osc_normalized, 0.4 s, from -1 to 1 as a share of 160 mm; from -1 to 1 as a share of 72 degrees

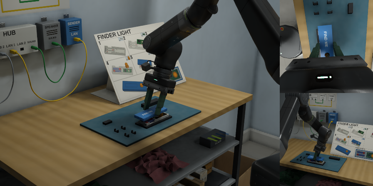R 611 174 53, -7 34 -94, 96 28 3, 44. Camera -533 878 602, 82 -47 -34, -50 -87 0

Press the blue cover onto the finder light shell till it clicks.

[-0.037, -0.045, -0.051, -0.006, -0.049, 0.002, 0.37]
